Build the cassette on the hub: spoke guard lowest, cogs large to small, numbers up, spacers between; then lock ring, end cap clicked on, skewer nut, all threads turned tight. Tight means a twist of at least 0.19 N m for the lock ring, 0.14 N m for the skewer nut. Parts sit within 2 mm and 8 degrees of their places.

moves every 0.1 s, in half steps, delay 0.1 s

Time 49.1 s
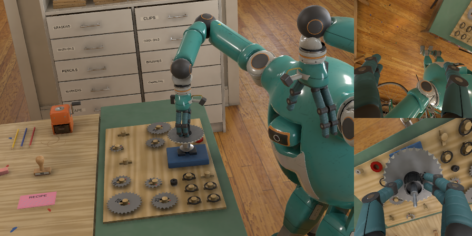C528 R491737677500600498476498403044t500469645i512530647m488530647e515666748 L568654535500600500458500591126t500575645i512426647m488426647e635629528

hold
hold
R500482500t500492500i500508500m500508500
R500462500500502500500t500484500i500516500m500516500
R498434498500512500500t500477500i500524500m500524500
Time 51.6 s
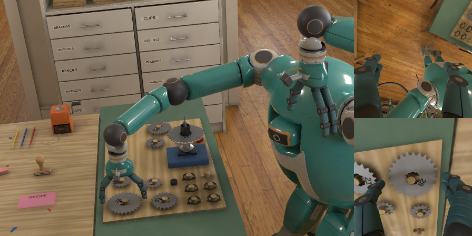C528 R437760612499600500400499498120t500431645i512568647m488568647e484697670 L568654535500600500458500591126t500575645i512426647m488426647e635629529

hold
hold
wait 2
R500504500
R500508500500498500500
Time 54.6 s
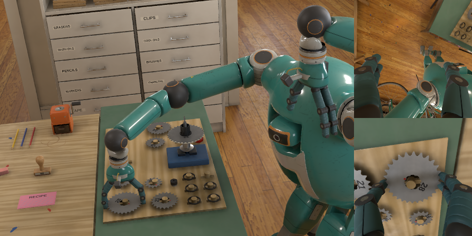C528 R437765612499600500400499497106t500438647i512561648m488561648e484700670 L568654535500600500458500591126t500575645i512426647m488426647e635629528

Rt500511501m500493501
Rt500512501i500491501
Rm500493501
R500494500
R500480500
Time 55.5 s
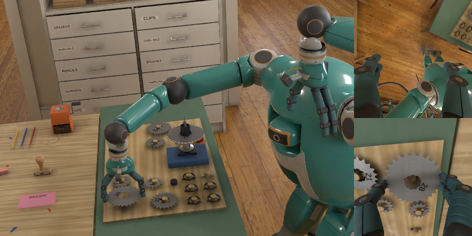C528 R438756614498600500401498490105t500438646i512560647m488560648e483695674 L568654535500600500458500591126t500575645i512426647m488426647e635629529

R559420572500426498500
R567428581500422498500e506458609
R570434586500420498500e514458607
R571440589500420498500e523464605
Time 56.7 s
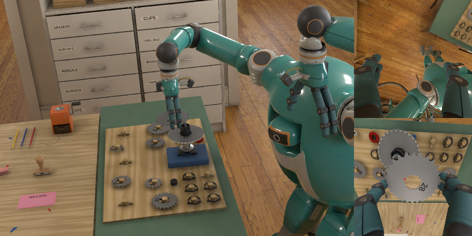C528 R483717668499600498526498403105t500438646i512560647m488560648e504669739 L568654535500600500458500591126t500575645i512426647m488426647e635629528

R533550540500460498500
R513560517500476498500
R503554505500490498500
R500536500
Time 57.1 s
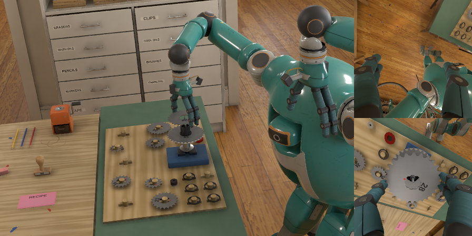C528 R491726677501600498556498417105t500438646i512560647m488560648e516665748 L568654535500600500458500591126t500575645i512426647m488426647e635629528

R500518500
R500508500
hold
hold
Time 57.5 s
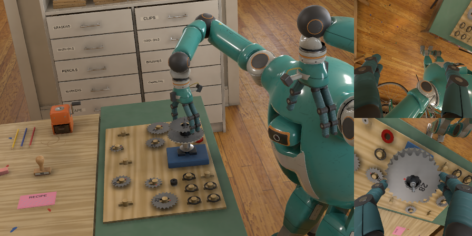C528 R491731677501600498556498417105t500438646i512560647m488560648e515666748 L568654535500600500458500591126t500575645i512426647m488426647e635629529

R500498500
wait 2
R500502498499500504500
R502504498500500508500
hold
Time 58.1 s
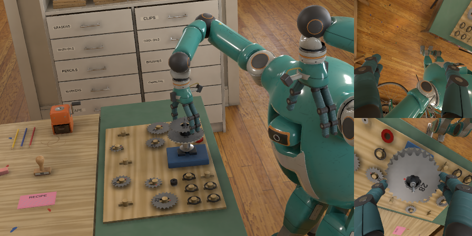C528 R491731677500600498556499417105t500438646i512560647m488560648e515666748 L568654535500600500458500591126t500575645i512426647m488426647e635629529

R502500502
R497500504
R496502501
R498500498
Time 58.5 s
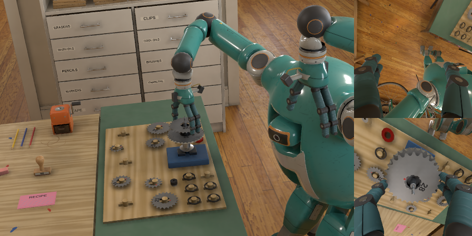C528 R491732677498600499556500417105t500438646i512560647m488560648e516665748 L568654535500600500458500591126t500575645i512426647m488426647e635629529

R501500494
R503500496
R504500503
R503500505
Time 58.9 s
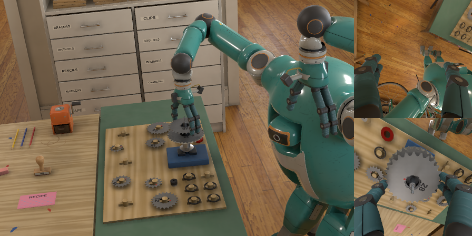C528 R491732677498600499556500417105t500438646i512560647m488560648e515666748 L568654535500600500458500591126t500575645i512426647m488426647e635629529

R497500504
R496500499
R496500497
R501500496
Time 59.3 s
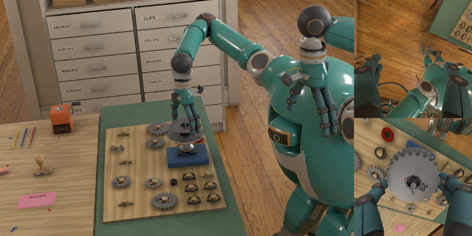C528 R491732677498600499556500417105t500438646i512561647m488561648e516666748 L568654535500600500458500591126t500575645i512426647m488426647e635629528

R503500496
R502500500
R502502502
R500504500
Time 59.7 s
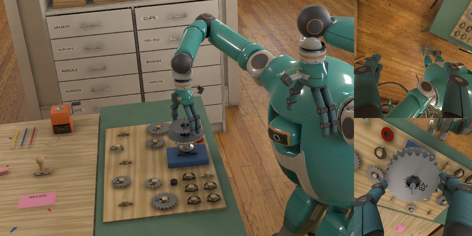C528 R491732677498600499556500417105t500438646i512560647m488560648e516666748 L568654535500600500458500591126t500575645i512426647m488426647e635629529

R500506500
R500510500
R500512500
R500514500
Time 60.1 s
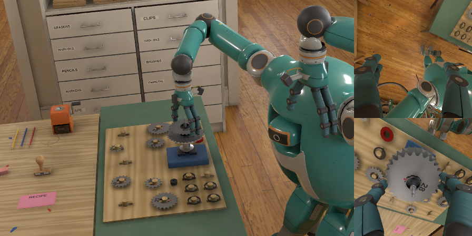C528 R491734677498600499556500417105t500438646i512560647m488560648e515666748 L568654535500600500458500591126t500575645i512426647m488426647e635629529

R500514500
R500512500
R500510500t500509501i500492501m500495500
Rt500503500i500497500m500498500
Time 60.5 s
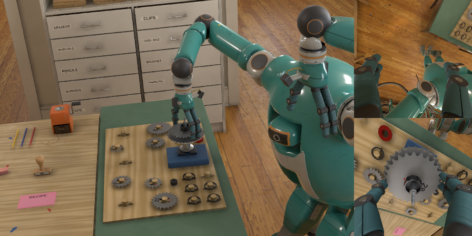C528 R491737677498600499556500417105t500438646i512560647m488560648e515667748 L568654535500600500458500591126t500575645i512426647m488426647e635629529

Rt500499500i500501500m500501500
Rt500498500i500502500m500502500
Rt500497500i500503500m500503500
Ri500503500
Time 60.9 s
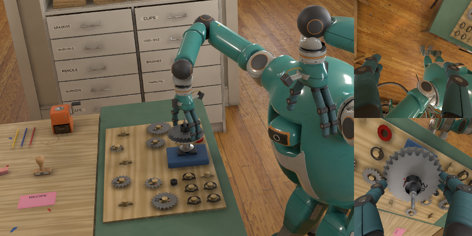C528 R491738677498600499556500417109t500436646i512562647m488562647e515667748 L568654535500600500458500591126t500575645i512426647m488426647e635629529

Rt500497500
Ri500502500m500501500
Rm500502500
R500498500
hold
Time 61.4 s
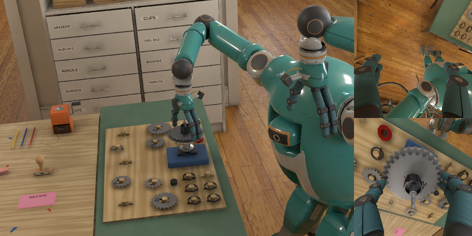C528 R491737677498600499556500417116t500433646i512566647m488565647e515667748 L568654535500600500458500591126t500575645i512426647m488426647e635629529

R500498500
hold
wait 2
R500484500
R500462500t500505500i500496500m500497500
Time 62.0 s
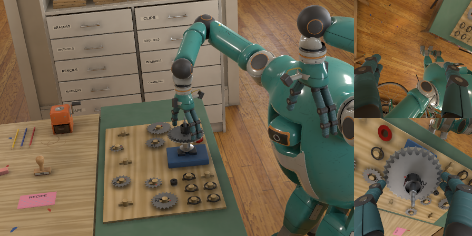C528 R491737677498600499556500417116t500433646i512566647m488566647e515667748 L568654535500600500458500591126t500575645i512426647m488426647e635629529

R501436496t500513500i500488500m500489500
R500420490498502498500
R501432467498504498500i500489500m500490500e472502478
R502458441500506498500t500504500i500488500m500490500
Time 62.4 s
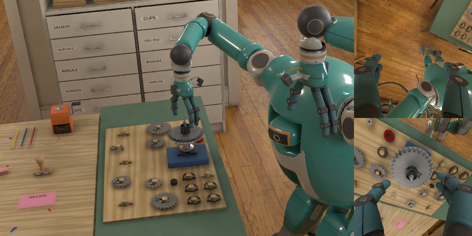C528 R491722675498600498555499417095t500444646i512555647m488556647e516665748 L568654535500600500458500591126t500575645i512426647m488426647e635629529

R503496417500506498500t500504500i500488500m500490500
R505530401500506498500t500505500i500488500m500490500
R505558399500508498500t500507500i500488500m500489500
R506576403500508498500t500508500i500489500m500489500
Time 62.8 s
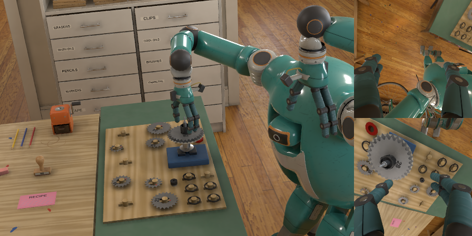C528 R491724656499600498551499414078t500449646i512542647m488545647e499673734 L568654535500600500458500591126t500575645i512426647m488426647e635629529

R504588411498506498500t500509500i500495500m500489500
R505594417498506500500t500509500i500495500m500495500
R504598423498508500500t500508500m500495500
R504596431498506500500t500500499i500498499m500498499e483558435
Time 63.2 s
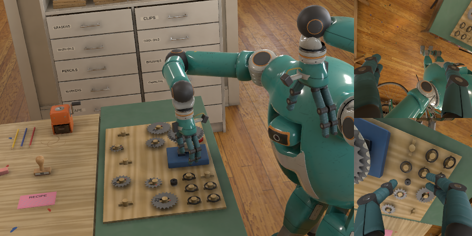C528 R492743637501600498546498411058t500459646i512534647m488535647e487688714 L568654535500600500458500591126t500575645i512426647m488426647e635629529

R502580453498504500500t500504499i500495499m500494499
R501560476t500502500i500499500m500499500
R500540492t500506500i500497500m500497500
R500522498t500503500i500502500m500501500
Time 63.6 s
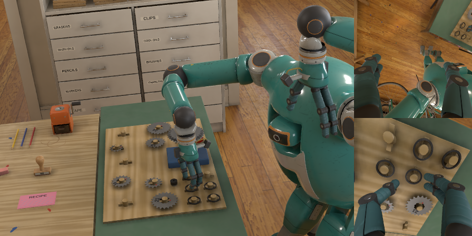C528 R493759628502600498544497410051t500463645i512531646m488531647e484699703 L568654535500600500458500591126t500575645i512426647m488426647e635629529

R500510500t500503500i500499500m500499500
Ri500502500m500502500
hold
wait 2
R500502500
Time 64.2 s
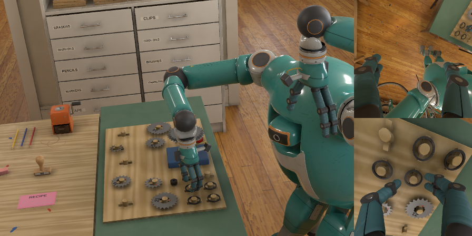C528 R493761628501600497544497410049t500466646i512532646m488532647e485700703 L568654535500600500458500591126t500575645i512426647m488426647e635629529

R502506500
R502508500
R502508500
R500508500
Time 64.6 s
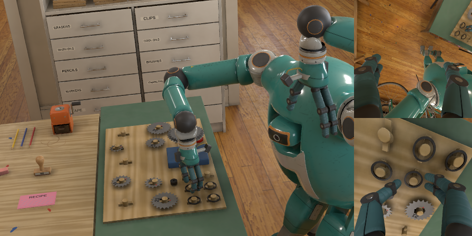C528 R493762628501600497544497410049t500466646i512532646m488532647e485701703 L568654535500600500458500591126t500575645i512426647m488426647e635629528

R500508500
R500510500
R500510500
R500508500
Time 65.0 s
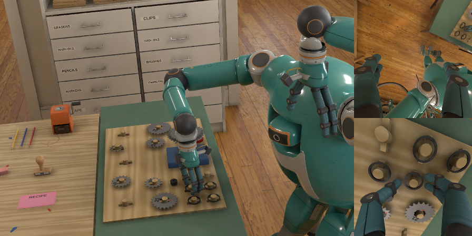C528 R493764628501600497544497410049t500466646i512532646m488532647e485702703 L568654535500600500458500591126t500575645i512426647m488426647e635629529

R500508500
R500508502
R500500500
hold
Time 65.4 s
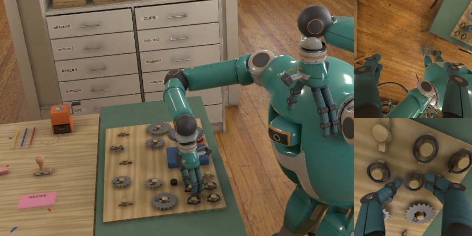C528 R493765628501600498544497410048t500467645i512532646m488532647e485702703 L568654535500600500458500591126t500575645i512426647m488426647e635629529

hold
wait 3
R500498502
Rt500504500i500498500m500497500
Rt500507499i500495500m500495499
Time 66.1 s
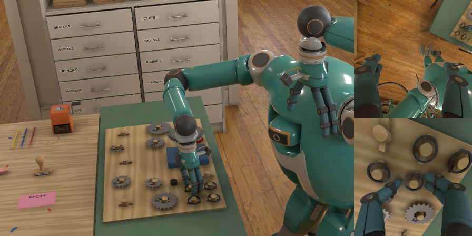C528 R493765628501600497544497410049t500467645i512532646m488532647e485702703 L568654535500600500458500591126t500575645i512426647m488426647e635629529

Rm500494499
Rt500505500i500496500m500495500
Rt500504501i500496501m500496501
Rt500499501i500496501m500496501
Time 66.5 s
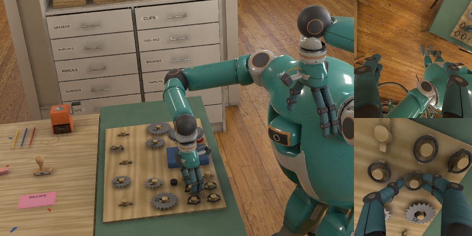C528 R493765628501600497544497410037t500473645i512527646m488527646e485702703 L568654535500600500458500591126t500575645i512426647m488426647e635629529

Rt500502500i500498500m500499500
Rt500505498i500497499m500497499
Rt500507498
Rt500509498i500495499m500495499
Ri500494499
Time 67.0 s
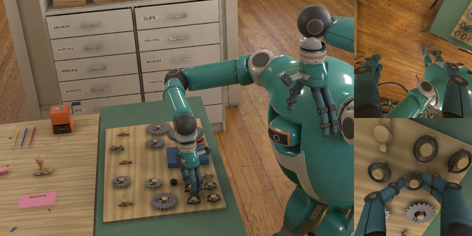C528 R493765628501600497544497410035t500474645i512527647m488526647e485702703 L568654535500600500458500591126t500575645i512426647m488426647e635629529

Rt500507499m500494499
Ri500493498
R500498500
R500482500
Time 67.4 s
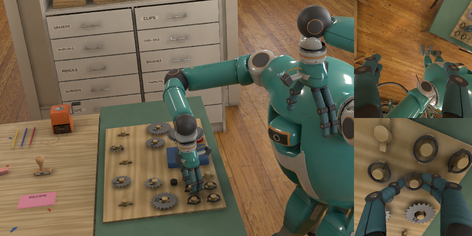C528 R493765628501600497544497410035t500474646i512526647m488526647e485702703 L568654535500600500458500591126t500575645i512426647m488426647e635629529

R500462500
R498432510
R497406524
R497394544
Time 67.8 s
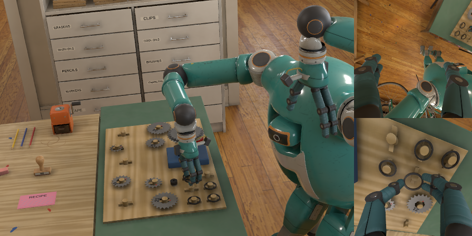C528 R493753630501600497544497410034t500474646i512526647m488525647e485698704 L568654535500600500458500591126t500575645i512426647m488426647e635629529

R497394565
R496400579
R496408587
R494414595
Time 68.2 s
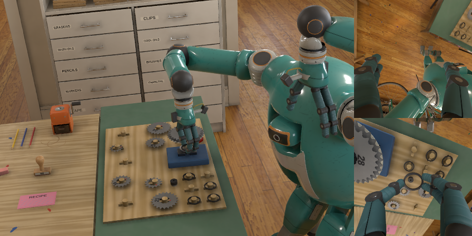C528 R492731645501600497544497410034t500474646i512526647m488525647e488684717 L568654535500600500458500591126t500575645i512426647m488426647e635629528

R493422601
R494446605
R495474603
R495512583
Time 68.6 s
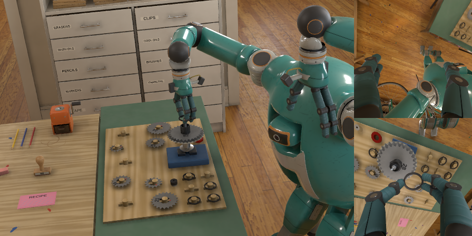C528 R491716667501600497544497410034t500474646i512526647m488524647e503671738 L568654535500600500458500591126t500575645i512426647m488426647e635629528

R496544556
R496560528
R498558508t500507498i500494499m500497499
R500542502
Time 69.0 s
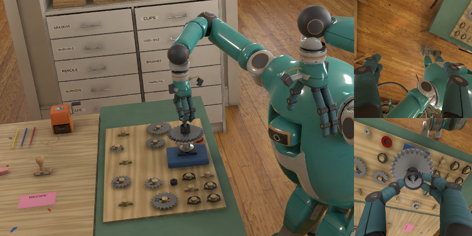C528 R491726677501600498544497410034t500474646i512526647m488524647e516665748 L568654535500600500458500591126t500575645i512426647m488426647e635629528

R500524500
R500510500
hold
R500500500500502500500
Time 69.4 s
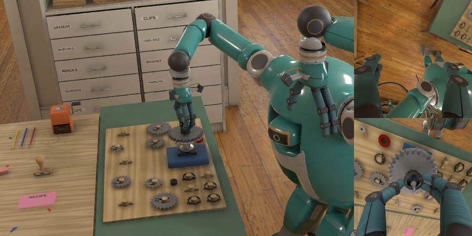C528 R491730677501600498544497410034t500475646i512526647m488524646e516666748 L568654535500600500458500591126t500575645i512426647m488426647e635629529

hold
hold
R500504500
R498506500
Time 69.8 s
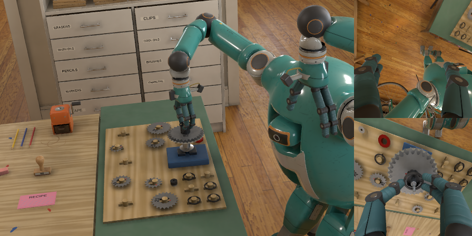C528 R491731677501600498543497410034t500475646i512526647m488524646e516666748 L568654535500600500458500591126t500575645i512426647m488426647e635629529

hold
hold
R498500502
hold
R498502500
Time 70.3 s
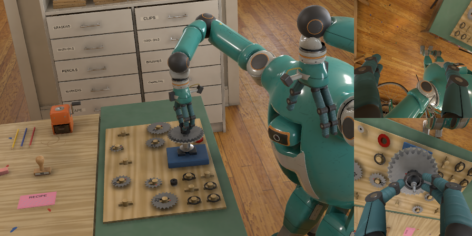C528 R490731677501600498543497410034t500475646i512526647m488524646e516666748 L568654535500600500458500591126t500575645i512426647m488426647e635629529

R501502496
R502500498
R502500500
R502500502
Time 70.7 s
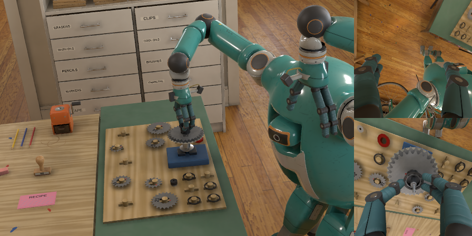C528 R490732677501600498543497410034t500475646i512526647m488524646e515666748 L568654535500600500458500591126t500575645i512426647m488426647e635629529

R499500504
R496502499
hold
R500500498
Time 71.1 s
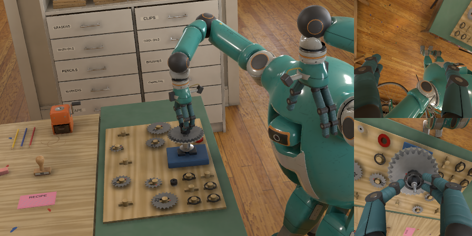C528 R490732677501600498543497410034t500475646i512526647m488524646e515666748 L568654535500600500458500591126t500575645i512426647m488426647e635629529

R502500498
R502502500
hold
R500504502
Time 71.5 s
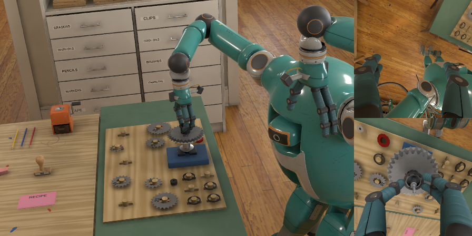C528 R490732677501600498543497410034t500475646i512526647m488524646e515666748 L568654535500600500458500591126t500575645i512426647m488426647e635629529

R500510500
R500514500
R500516500
R500514500
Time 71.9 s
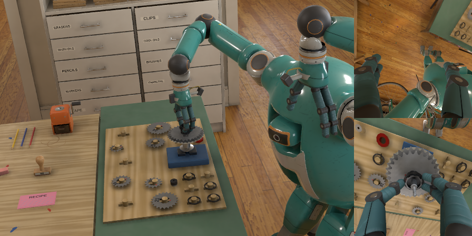C528 R490734677501600498543497410034t500475646i512526647m488524646e515667748 L568654535500600500458500591126t500575645i512426647m488426647e635629529

R500512500t500505499i500495499m500498500
Rt500502500i500498500m500499500
R500502500t500499500i500501500m500501500
Rt500498500i500502500m500502500
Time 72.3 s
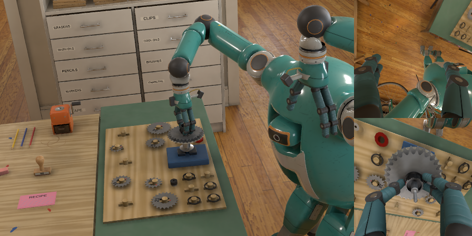C528 R490736677501600498543497410034t500475646i512527647m488525647e515667748 L568654535500600500458500591126t500575645i512426647m488426647e635629529

Rt500496500i500503500m500503500
R500502500t500495500i500504500m500504500
Rt500495500
Rt500495500i500501500
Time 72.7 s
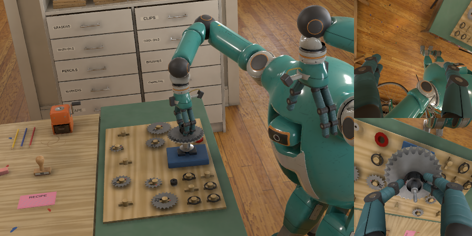C528 R490736677501600498543498410039t500473645i512530647m488528647e515668748 L568654535500600500458500591126t500575645i512426647m488426647e635629529

hold
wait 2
R500500500t500498501
R500498500
hold
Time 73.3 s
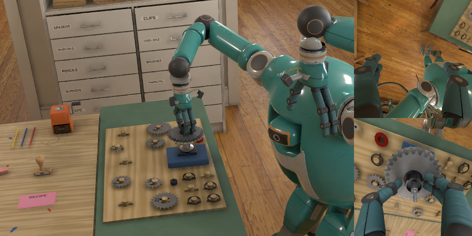C528 R490736677501600498543498410045t500468646i512531647m488530647e515668748 L568654535500600500458500591126t500575645i512426647m488426647e635629529

hold
R500484500t500496500i500504500m500504500
R500462500500498500500t500486500i500512500m500513500
R498438502500490500500t500480499i500520499m500521500
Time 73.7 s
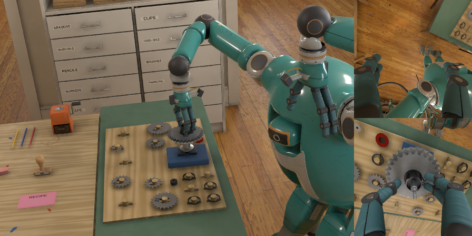C528 R490733677501600498544497410050t500465646i512533647m488532647e515667748 L568654535500600500458500591126t500575645i512426647m488426647e635629529

R494422507500484500500t500476499i500525499m500526500
R484428527500478500500t500483499i500519499
R472450553500474500500
R460480584500470500500t500496500m500505499
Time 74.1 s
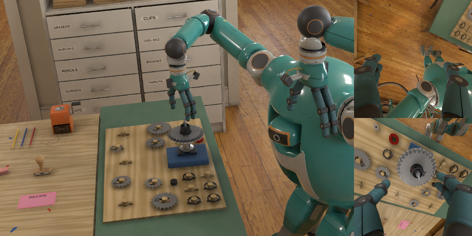C528 R488718682501600498556497417100t500441645i512557647m488557647e519663749 L568654535500600500458500591126t500575645i512426647m488426647e635629529

R450506602502466500500i500502500e559470521
R447532605502464502500e544484515
R448554600502462502500
R453568596502462500500
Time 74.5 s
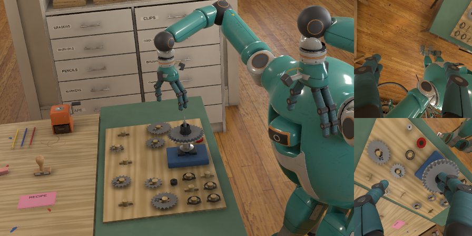C528 R477722703502600498575497434105t500438645i512560647m488561646e531656753 L568654535500600500458500591126t500575645i512426647m488426647e635629528

R456578591502464500500
R458584585502464502500
R461588580502462502500
R464592574502462502500
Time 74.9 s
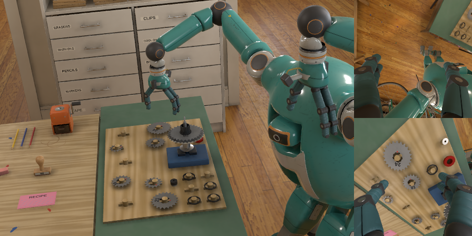C528 R468739723502600499590497457105t500438645i512560647m488561646e531657753 L568654535500600500458500591126t500575645i512426647m488426647e635629528

R468592565502466502500
R478578545502478500500
R489560524502490500500
R496538509500496502500
